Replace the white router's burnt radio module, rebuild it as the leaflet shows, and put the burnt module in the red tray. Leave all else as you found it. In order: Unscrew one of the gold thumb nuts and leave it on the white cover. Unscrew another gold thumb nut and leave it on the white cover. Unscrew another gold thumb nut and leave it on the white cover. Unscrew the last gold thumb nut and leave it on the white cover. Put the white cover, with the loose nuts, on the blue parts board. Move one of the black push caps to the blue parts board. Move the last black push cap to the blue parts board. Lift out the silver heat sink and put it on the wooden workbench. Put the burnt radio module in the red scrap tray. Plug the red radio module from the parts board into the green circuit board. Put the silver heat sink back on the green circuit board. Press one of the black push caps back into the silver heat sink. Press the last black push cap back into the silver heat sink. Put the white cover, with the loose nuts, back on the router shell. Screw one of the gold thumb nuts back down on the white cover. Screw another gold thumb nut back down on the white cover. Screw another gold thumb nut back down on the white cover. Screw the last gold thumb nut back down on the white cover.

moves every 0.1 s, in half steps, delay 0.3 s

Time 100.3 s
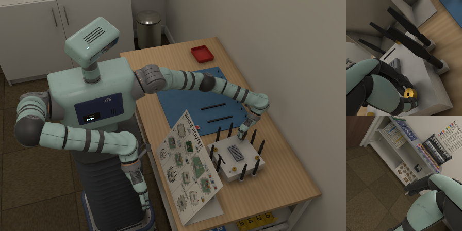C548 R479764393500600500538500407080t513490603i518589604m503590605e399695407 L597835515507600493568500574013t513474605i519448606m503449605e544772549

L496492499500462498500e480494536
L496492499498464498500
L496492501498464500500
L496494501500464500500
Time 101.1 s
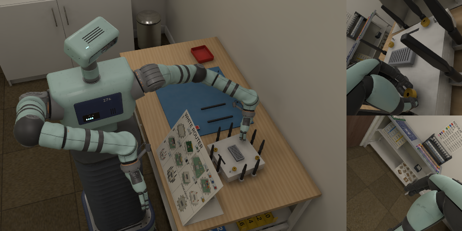C548 R479764393500600500538500407080t513490603i518589604m503590605e399695407 L597834515510600499518500598013t513474605i519448606m503449605e534770563

L496496501498464498500
L496496501500466500500
L496496501500480500500
L498496500
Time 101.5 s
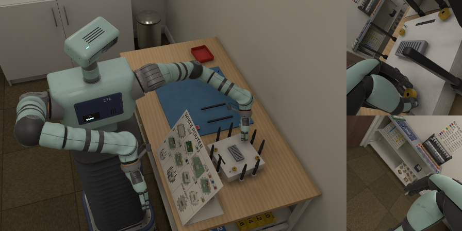C548 R479764393500600500538500407080t513490603i518589604m503590605e399695407 L597834515510599501490500600013t513474605i519448606m503449605e530769569

hold
hold
L496490501500500500500
L496482499
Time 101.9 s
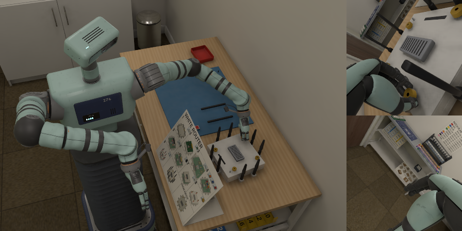C548 R479764393500600500538500407080t513490603i518589604m503590605e399695407 L597834515510600502481500598013t513474605i519448606m503449605e529768570

L488484492
L479492484498500500500
L478500482
L481508483498500500500
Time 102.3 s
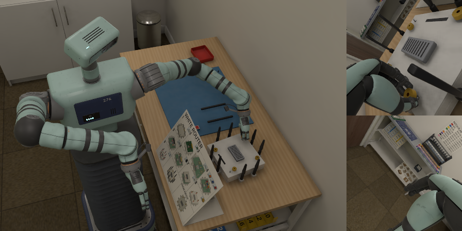C548 R479764393500600500538500407080t513490603i518589604m503590605e399695407 L596832514510600502481500598013t513474605i519448606m503449605e529767571

L486512490
L493514497
L498510500t502486495i498510496m501503499
hold
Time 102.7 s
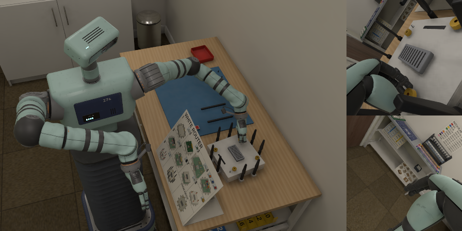C548 R479764393500600500538500407080t513490603i518589604m503590605e399695407 L592834510510600501481501598013t513474605i519448606m503449605e528768571

hold
hold
Lt501489497i500508497m500502499
Lt500496499i500503499m500501499
Lt500501500i500499500m500499500
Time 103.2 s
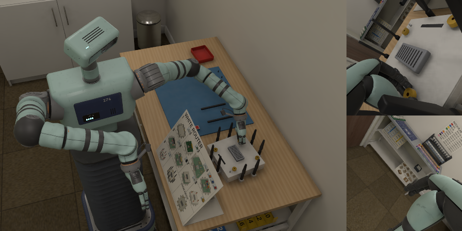C548 R479764393500600500538500407080t513490603i518589604m503590605e399695407 L592836510510600501481501598014t513474604i518448605m504449605e528769571

Lt500501500i500499500m500499500
Lt500502500i500498500m500498500
Lt500502500i500498500m500497500
Lt500506500i500494500m500493500
Lt500509500i500491500m500491500
Lt500510500i500490500
Lt500508500
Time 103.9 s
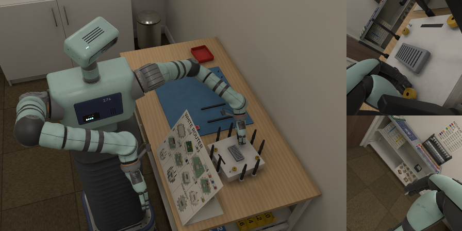C548 R479764393500600500538500407080t513490603i518589604m503590605e399695407 L592836510509600501481501598023t513479604i518443605m504443605e528769571

Lt500506500i500496500
Lt500503500i499500500
Lt500498500
Lt501490499i500504500m500501500
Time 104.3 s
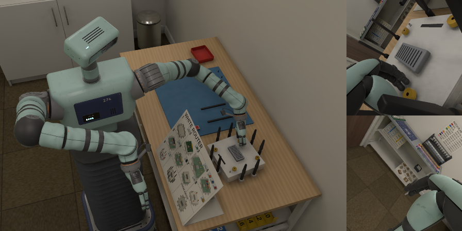C548 R479764393500600500538500407080t513490603i518589604m503590605e399695407 L592836510509600501481501598038t513487604i518435605m504438605e528769571

Lt501485498i500507499m500503499
L496494501t501485497i500508498m500504499
L498488500t499504501i500500501m500499501
L498480500i500497501m500498501
L496480501t499509502
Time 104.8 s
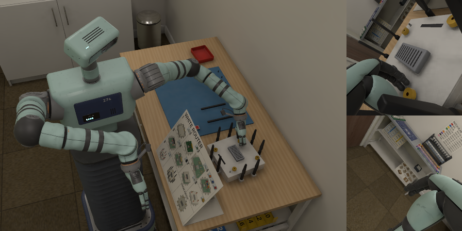C548 R479764393500600500538500407080t513490603i518589604m503590605e399695407 L592836510509600501481501598025t513477603i517440605m504439604e528769571

hold
hold
L498490500
L498484502
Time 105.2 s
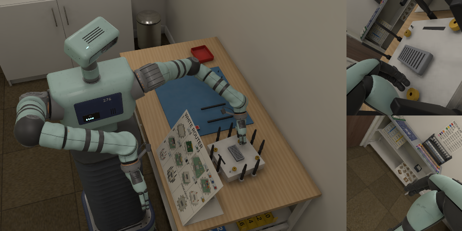C548 R479764393500600500538500407080t513490603i518589604m503590605e399695407 L592833510510600501481501598032t512483605i517438605m504438605e528767572

L498488502
L498494500
hold
hold
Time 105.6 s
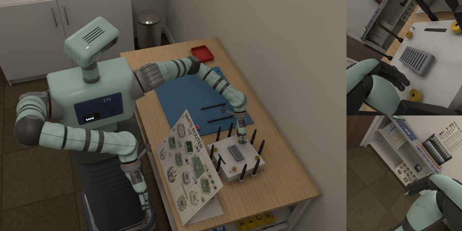C548 R479764393500600500538500407080t513490603i518589604m503590605e399695407 L592831510510600501481501598033t512483605i517438605m504438605e528766572

L497484493500498500500
L494476481500496500500
L489482453500492498500
L490490427502488498500
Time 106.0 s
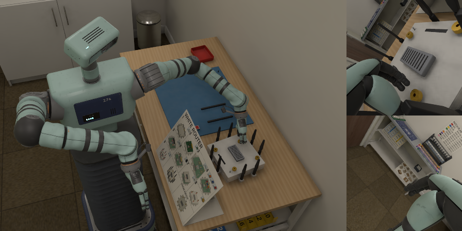C548 R479764393500600500538500407080t513490603i518589604m503590605e399695407 L592830509509600501481501598033t512483605i517438605m504438605e529765572

L508494411502482498500
L532496412500478498500
L563496435500480498500
L582496462502482498500
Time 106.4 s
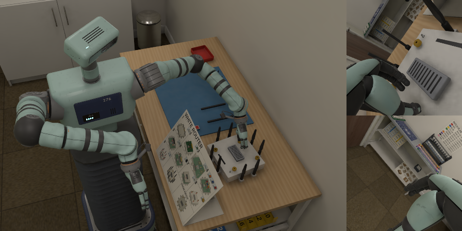C548 R479764393500600500538500407080t513490603i518589604m503590605e399695407 L592828495510599503472500596033t512483605i517438605m504438605e536762567

L568494481502486498500
L543494492500492498500
L520494498
hold
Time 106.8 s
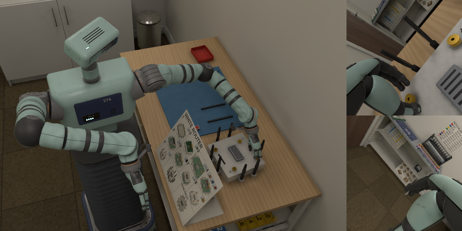C548 R479764393500600500538500407080t513490603i518589604m503590605e399695407 L608828484510599505458500591033t512483605i517438605m504438605e544764554

L498496502
hold
L498500500
L498512500
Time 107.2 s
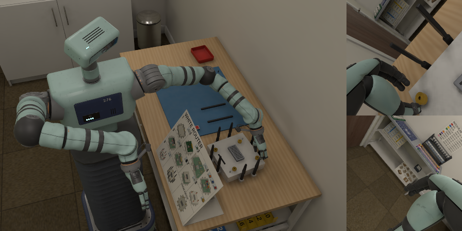C548 R479764393500600500538500407080t513490603i518589604m503590605e399695407 L610828484511599505458500591033t512483605i517438605m504438605e545765551

L496524503500498500500
L496528503
L498526500
L496514501
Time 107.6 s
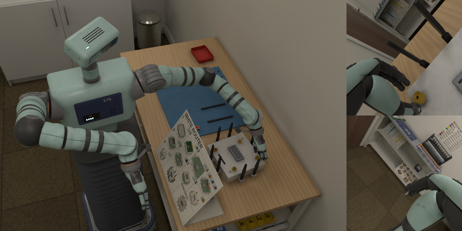C548 R479764393500600500538500407080t513490603i518589604m503590605e399695407 L610831484511599505457500590033t512483605i517438605m504438605e545767551

L496502501
hold
Li501500500
Lt500496500i501502500m500503500
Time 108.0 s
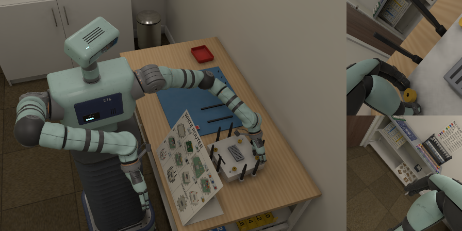C548 R479764393500600500538500407080t513490603i518589604m503590605e399695407 L610836484511599505457500590033t512483605i517438605m504438605e544770549

Lt500494500i500505500m500505500
Li500505500
Lt500495500i500505500m500505500
Lt500495500i500505500m500505500
Li500505500m500505500
Lt500501500i500505500m500505500
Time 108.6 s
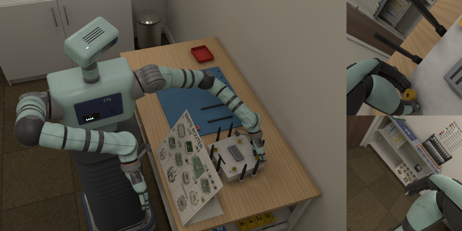C548 R479764393500600500538500407080t513490603i518589604m503590605e399695407 L610835484511599505457500590022t512478605i518442605m504443605e544770549

Li500501500m500505500
Lt500498500i500502500m500501500
Lt501491498i500505498m500501499
L496498503502498500500t501490497i500506498
L498498502502484500500t501491498
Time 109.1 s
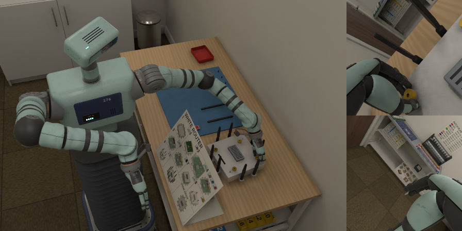C548 R479764393500600500538500407080t513490603i518589604m503590605e399695407 L610835484511599505457500590018t512477605i518445606m504449606e544770549

L500496500500470500500t500491498m500504499
L498496500500466500500t500490498i500504499m500505498
L498498500500464500500i499505499
L500498500500464500500t501490497
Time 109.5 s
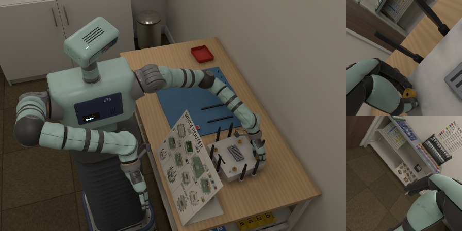C548 R479764393500600500538500407080t513490603i518589604m503590605e399695407 L610836484510599507444500583014t513474605i518448605m504448605e545768550

L500498500500464500500t501489497
L500498500500462500500t501488496i500505498m500505498
L500498502500466500500t501486496i500506498m500506498
L498498502500480498500
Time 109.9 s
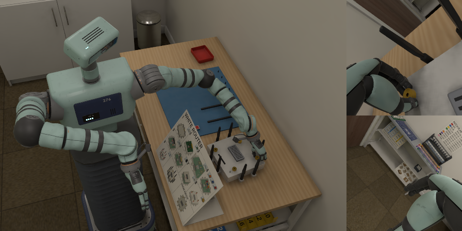C548 R479764393500600500538500407080t513490603i518589604m503590605e399695407 L610836484508599509426500567014t512474605i517449605m503448605e544769550

L498496500502492498500
hold
hold
Lt501489497i499505499m500504498
